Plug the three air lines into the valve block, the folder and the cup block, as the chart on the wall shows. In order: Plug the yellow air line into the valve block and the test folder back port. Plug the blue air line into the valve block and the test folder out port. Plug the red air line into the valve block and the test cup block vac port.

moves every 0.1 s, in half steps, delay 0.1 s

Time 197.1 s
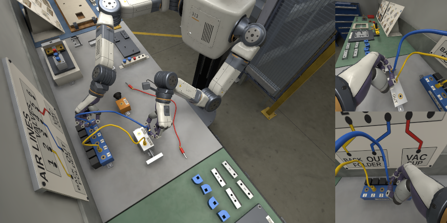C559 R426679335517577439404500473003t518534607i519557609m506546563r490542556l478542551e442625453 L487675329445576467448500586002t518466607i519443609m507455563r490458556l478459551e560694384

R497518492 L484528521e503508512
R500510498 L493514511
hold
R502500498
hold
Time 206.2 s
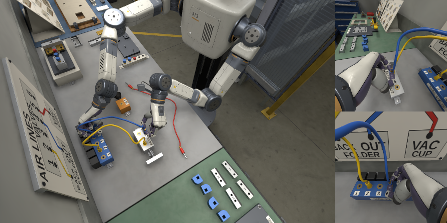C559 R425694333515579440404498473006t519532607i518559609m506546563r490543556l478542550e445635448 L483681333445576467448500585003t518467607i518443609m507455563r490457556l478459551e561695385

Rt499494499i499509499m500498507r500498506l500499503
Rt499498500i500505500m500498507r500499503l501498506
R500498502i500500499m500500506r500498505l500499503
R499484510m500500504r500499504l501498503 L498498502
R496466524m500500503r500498503l501499503 L496498504
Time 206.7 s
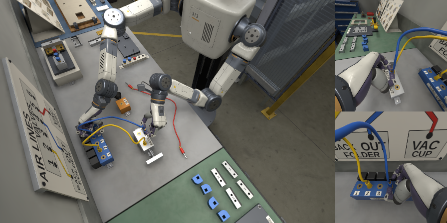C559 R425694333515579440404498473016t517525607i517568608m506544572r490541562l478540556e445634448 L483681333445576467448500585003t518467607i518443609m507455563r490457556l478459551e561695385

R494448540500496500500t500501500r500500502 L489494505500498500500
R495440552500492498500r500500502 L485490509500496500500e487486491
R504444549498480498500l500500501 L481490512500494500500e483482484
R512462539498468498500 L479494512500494500500e483482486
R518484526498462496500 L477500510500494500500e483484492
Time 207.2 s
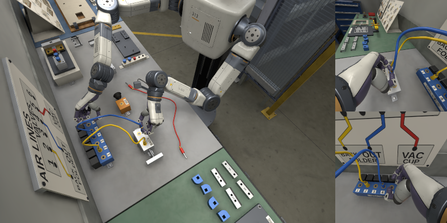C559 R425681344521578441407498464014t518526607i517568607m506543574r490540566l479539559e437626460 L480680335446576465445500584003t518467607i518443609m507455563r490457556l478459551e559693384

R521498516498462496500 L477504510500494500500e484484495
R519504508498464498500 L483510508e490490495
R514506503500470498500 L489512505500496500500e497492494
R508504503500478498500 L494512501e501494490
R504502500498484498500 L496510502500498500500e501494490
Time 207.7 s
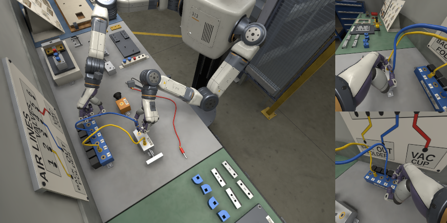C559 R430680347538577449420500439014t518526607i517568607m506543574r490540566l479539559e435623467 L475681336447576463442500581003t518467607i518443609m507455563r490457556l478459551e556690382

Le501496492
hold
hold
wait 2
L500510500500498498500
L502516500
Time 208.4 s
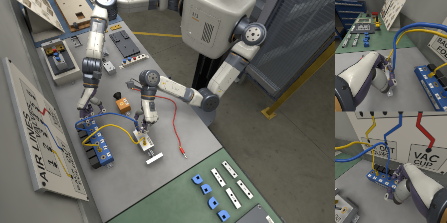C559 R431681347543576451425500434014t518526607i517568607m506543574r490540566l479539559e435625467 L475682337448576462441500581003t518467607i518443609m507455563r490457556l478459551e556689381

L500516500498500498500
L500510500498500498500
L500508500
hold
hold
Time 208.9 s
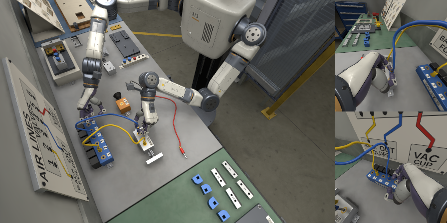C559 R431681347543576451425500434014t518526607i517568607m506543574r490540566l479539559e435625467 L475686337450577461440502580003t518467607i518443609m507455563r490457556l478459551e557690382

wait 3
L500502502
L500504502
L500506502t501478486i506523480
hold
L500504500
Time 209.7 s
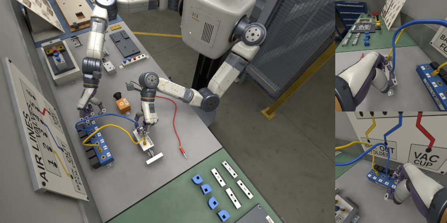C559 R430681347543576451425500434014t518526607i517568607m506543574r490540566l479539559e435625467 L475687337450577461440502580003t518467607i518443609m507455563r490457556l478459551e557690382

L500504500
hold
L500504500
L500504500
L500506500
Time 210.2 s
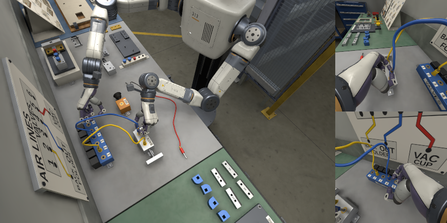C559 R430681347543576451425500434014t518526607i517568607m506543574r490540566l479539559e435625467 L475688337450577461440501580003t518467607i518443609m507455563r490457556l478459551e557690382

L500506500
L500506500
hold
hold
hold
L502504500t503477484i505522483
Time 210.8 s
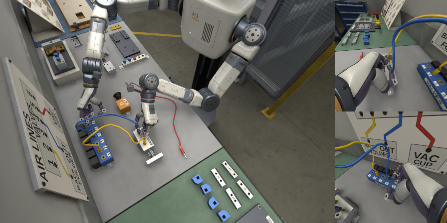C559 R430681347543576451425500434014t518526607i517568607m506543574r490540566l479539559e435625467 L475689337450577461440502580003t518467607i518443609m507455563r490457556l478459551e557691382

L502512500
L500518500
L500522500
L500526500
L500524498
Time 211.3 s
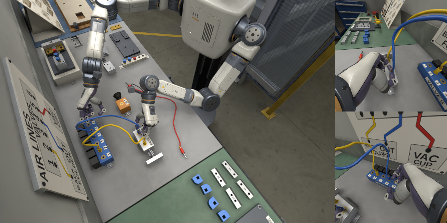C559 R431680347543576451425500434014t518526607i517568607m506543574r490540566l479539559e435625467 L475691337449577461440502580002t518466607i519443609m507455563r490457556l478459551e558692383

L500524498
L500526498
L500528498
L498528498
L498526498
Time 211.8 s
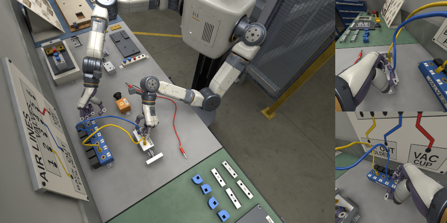C559 R431680347543576451425500434014t518526607i517568607m506543574r490540566l479539559e435625467 L475694337449576461440502580002t520466607i519443609m507455563r490457556l478459551e559693384

L498522498
L500520498
L500522498
L500524498
L498526498
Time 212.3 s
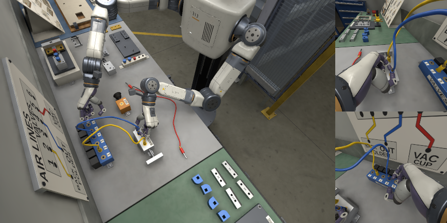C559 R431680347543576451425500434014t518526607i517568607m506543574r490540566l479539559e435625467 L475695337449576460440502580002t520466607i519443609m507455563r490457556l478459551e560694384

L498528498
L498530498
hold
L498530498
hold
L498532496
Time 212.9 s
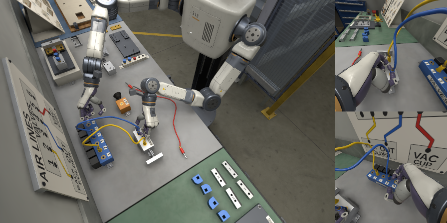C559 R431680348542576451425500434014t518526607i517568607m506543574r490540566l479539559e435625467 L475696337449576460440502580002t521466606i519442608m507455563r490457556l478459551e560694385

hold
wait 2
L498526496
L498520496
L498514496
L498508496
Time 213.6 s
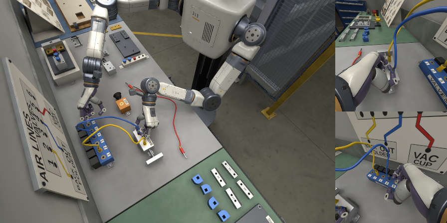C559 R431680347543576451425500434014t518526607i517568607m506543574r490540566l479539559e435625467 L475696337449576460440502580002t521466606i519443608m507455563r490457556l478459551e560694385

L498504496
L498498496
L498492496
L498490498
L498490498
